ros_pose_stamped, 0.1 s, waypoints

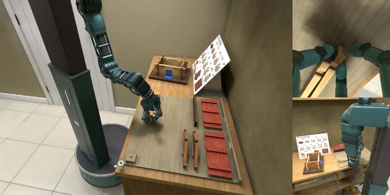R 33 -437 33, 0 0 -100, -52 86 0, 27, tips 0 -22 153, 19 11 152, -19 11 153. Base. Camera -489 -847 704, 60 50 -62, 64 -77 0
pose: {position: {x: 0.0332, y: -0.4365, z: 0.0326}, orientation: {x: -0.269, y: 0.963, z: -0.001, w: 0.002}}
gripper: {position: 0.0274}
thumb: {thumb_x: 0.0000, thumb_y: -0.0221, thumb_z: 0.1526}
index: {index_x: 0.0191, index_y: 0.0110, index_z: 0.1524}
middle: {middle_x: -0.0189, middle_y: 0.0109, middle_z: 0.1526}
base: {forward: 0.0000, left: 0.0000, turn_left: 0.000}

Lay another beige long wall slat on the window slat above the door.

pose: {position: {x: 0.0320, y: -0.4353, z: 0.0304}, orientation: {x: -0.269, y: 0.963, z: 0.002, w: 0.000}}
gripper: {position: 0.0281}
thumb: {thumb_x: 0.0000, thumb_y: -0.0226, thumb_z: 0.1529}
index: {index_x: 0.0193, index_y: 0.0114, index_z: 0.1526}
middle: {middle_x: -0.0191, middle_y: 0.0113, middle_z: 0.1527}
